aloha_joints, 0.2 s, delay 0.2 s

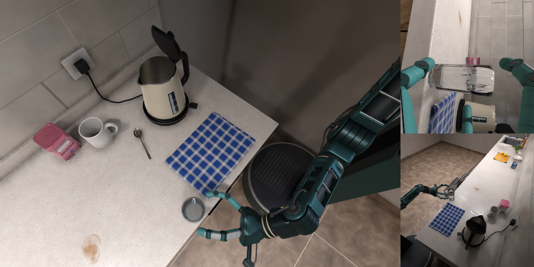R joints -92 26 65 -33 -53 87, 235 592 79, 84 52 -13, 36 -36 86, 117, tips 0 -67 153, 58 33 153, -58 33 153. Torso joints 763. Camera 225 638 723, 28 -33 -90, -76 -65 0
[-1.603, 0.462, 1.129, -0.578, -0.920, 1.519, 0.79, 0.000, -0.067, 0.153, 0.058, 0.033, 0.153, -0.058, 0.033, 0.153, 0.763]

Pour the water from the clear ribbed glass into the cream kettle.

[-1.502, 0.598, 0.861, -0.568, -0.754, 1.499, 0.69, 0.000, -0.060, 0.153, 0.052, 0.030, 0.153, -0.052, 0.030, 0.153, 0.763]
